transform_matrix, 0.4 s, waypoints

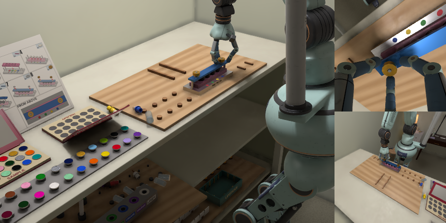R 357 -100 86, 0 0 -100, 88 47 0, 40, tips 0 -28 147, 24 14 147, -24 14 146. Base. Camera -527 1275 779, 56 -66 -50, -77 -64 -1
matrix: -0.468 0.884 0.002 0.357 0.884 0.468 -0.004 -0.100 -0.004 0.000 -1.000 0.086; gripper: 0.040; thumb: 0.000 -0.028 0.147; index: 0.024 0.014 0.147; middle: -0.024 0.014 0.146
base: 0.000 0.000 0.000

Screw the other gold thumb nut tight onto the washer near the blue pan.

matrix: -0.516 0.857 0.002 0.356 0.857 0.516 -0.004 -0.101 -0.004 0.000 -1.000 0.087; gripper: 0.008; thumb: 0.000 -0.018 0.146; index: 0.015 0.008 0.145; middle: -0.016 0.009 0.146
base: 0.000 0.000 0.001
